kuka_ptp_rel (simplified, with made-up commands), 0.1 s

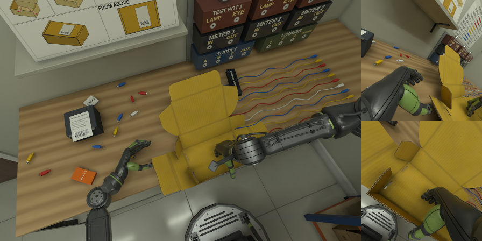R joints 85 23 -107 107 65 -73 86, 397 -31 837, -39 -4 -92, 92 6 -39, 90, tips 16 -7 124, 21 97 126, 4 99 125, -13 94 121, -27 94 107. L joints 19 41 -21 73 125 -48 -16, 527 224 854, 0 -94 -33, -100 4 -9, 66, tips 15 -6 125, 21 -87 125, 4 -88 125, -12 -88 121, -28 -90 109. Torso joints 417. Base. Camera 309 168 1539, 41 -13 -90, -34 -94 -1

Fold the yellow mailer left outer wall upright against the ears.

R: PTP_REL {A1 0.01, A2 -0.03, A3 0.00, A4 0.03, A5 -0.01, A6 -0.03, A7 0.06}
R: GRIP(89.3)
L: PTP_REL {A1 2.05, A2 -1.13, A3 -2.16, A4 -0.64, A5 -1.55, A6 -0.59, A7 2.00}
L: GRIP(66.0)
